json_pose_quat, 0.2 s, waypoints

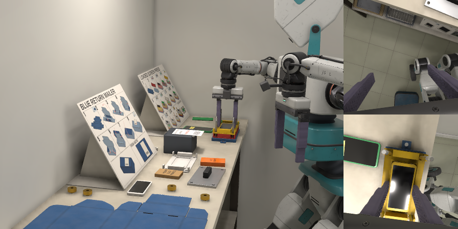R 242 -395 53, 0 0 -100, -90 43 0, 55. L 290 300 148, 0 0 -100, 0 -100 0, 128. Base. Camera 922 1548 561, -21 -95 -22, -98 21 1
{"right": {"position": [0.242, -0.395, 0.053], "rotation": [0.001, 0.532, -0.847, 0.002], "gripper": 0.055}, "left": {"position": [0.290, 0.300, 0.148], "rotation": [0.001, 1.000, 0.001, 0.000], "gripper": 0.128}, "base": [0.000, 0.000, 0.000]}

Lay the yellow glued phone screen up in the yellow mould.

{"right": {"rotation": [-0.001, 0.537, -0.844, 0.001], "gripper": 0.062}, "left": {"position": [0.290, 0.301, 0.148]}}
